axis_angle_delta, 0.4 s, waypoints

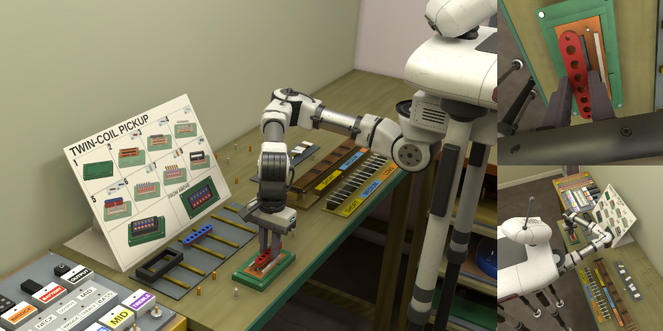R 439 381 61, 0 0 -100, 100 0 0, 20. Base. Camera -175 1440 910, 48 -75 -45, -83 -55 3

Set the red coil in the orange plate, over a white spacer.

position: 0.0 0.0 -0.4; rotation: 0.44 0.17 -0.88 0.1; gripper: 1.4
base: 0.0 0.0 0.0
